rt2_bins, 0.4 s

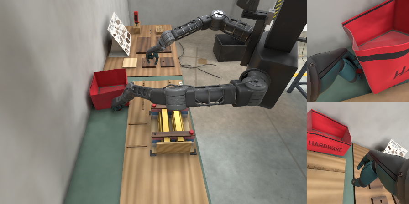R 679 -5 969, 0 0 -100, 100 10 0, 21, tips 15 22 124, 15 72 125, 6 44 74, -10 40 66. L 740 349 797, 12 -15 -98, -79 -61 0, 13, tips 15 -33 124, 24 -60 126, 6 -61 125, -10 -40 63. Base. Camera 117 981 1698, 35 -62 -70, -88 -48 -1

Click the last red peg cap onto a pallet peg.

0 128 128 128 128 128 128 200 128 128 128 128 128 128 128 128 128 128 128 128 122 131 157 128 128 107 255 128 128 128 128 129 128 128 129 128 128 128 126 128 128 128
